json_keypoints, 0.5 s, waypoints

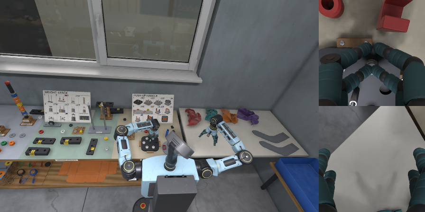R 377 -382 207, 0 0 -100, 65 76 0, 112, tips 19 -66 131, 19 66 131, -19 66 131, -19 -66 131. L 544 51 39, 25 -1 -97, 0 -100 1, 1, tips 19 9 130, 19 -7 130, -19 -6 128, -19 6 128. Base. Camera -457 186 1236, 76 -12 -64, -7 -99 10
{"right": {"points": [377.5, -381.6, 327.3, 334.5, -432.1, 207.6, 419.5, -331.6, 207.1], "thumb": [18.6, -65.9, 131.1], "index": [18.6, 65.8, 131.2], "middle": [-18.6, 65.8, 131.2], "ring": [-18.6, -65.8, 131.2]}, "left": {"points": [514.3, 52.2, 154.8, 544.2, 40.6, 38.7, 544.2, 61.2, 38.5], "thumb": [18.8, 9.5, 130.1], "index": [18.6, -7.2, 129.6], "middle": [-18.6, -6.0, 128.3], "ring": [-18.6, 6.1, 128.3]}, "base": [0.0, 0.0, 0.000]}

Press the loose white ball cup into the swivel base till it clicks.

{"right": {"points": [378.9, -381.5, 326.7, 335.6, -432.2, 207.1, 420.7, -331.6, 206.3], "thumb": [18.6, -65.8, 131.2], "index": [18.6, 65.7, 131.2], "middle": [-18.6, 65.7, 131.2], "ring": [-18.6, -65.7, 131.2]}, "left": {"points": [514.9, 51.1, 147.3, 543.7, 38.7, 30.8, 543.7, 63.8, 30.8], "thumb": [18.8, 11.0, 131.3], "index": [18.6, -11.5, 131.2], "middle": [-18.6, -17.3, 132.9], "ring": [-18.6, 17.9, 132.9]}, "base": [0.0, 0.2, 0.000]}
